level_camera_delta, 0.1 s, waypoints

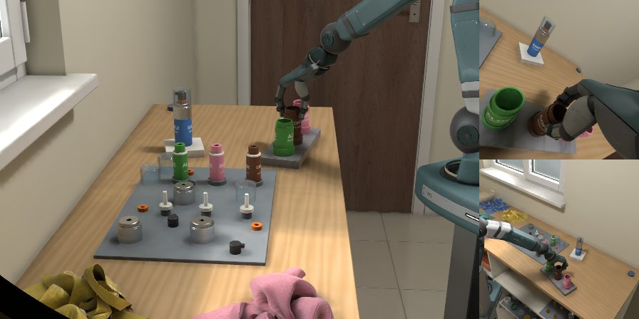R 135 506 1677, 0 100 0, -76 0 65, 38, tips 15 19 124, 24 73 125, 6 73 125. Base. Camera 1411, 0 35 94, 100 1 0

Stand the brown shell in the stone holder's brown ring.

R500502500500499499486t501520496i499490498m500490497 B500500499
